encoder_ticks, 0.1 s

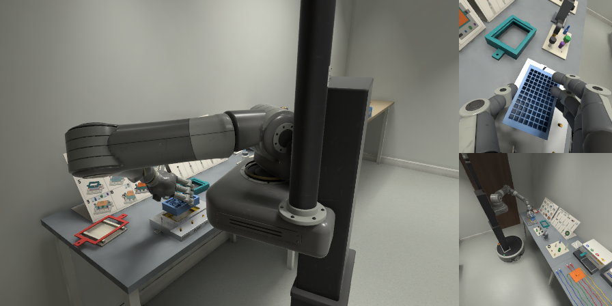R joints -51 87 -63 113 -118 -38 -32, 505 -205 894, -7 -70 -71, -97 -12 22, 65, tips 0 -48 176, 30 40 177, 0 40 177, -30 52 178. Torso joints 882. Base. Camera -165 668 1467, 42 -84 -34, -89 -45 -1
1462,3038,1334,3331,708,1613,1683,65,0,-48,176,30,40,177,0,40,177,-30,52,178,882,0,0,2048

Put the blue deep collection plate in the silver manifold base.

1463,3044,1342,3326,712,1616,1686,47,0,-34,175,30,37,177,0,39,177,-30,34,177,882,0,0,2048
